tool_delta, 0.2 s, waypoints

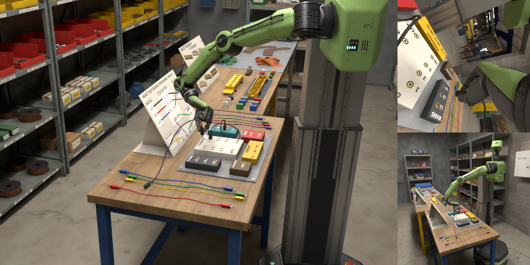R 23 730 1734, -10 77 -63, 91 -19 -38, 1, tips 15 36 124, 16 59 126, 7 45 62, -10 43 56. Base. Camera 1676, 0 40 92, 100 -1 0

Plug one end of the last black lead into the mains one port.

R507490547514500502499t501512496i502489496m500500501r500500500 B500500500
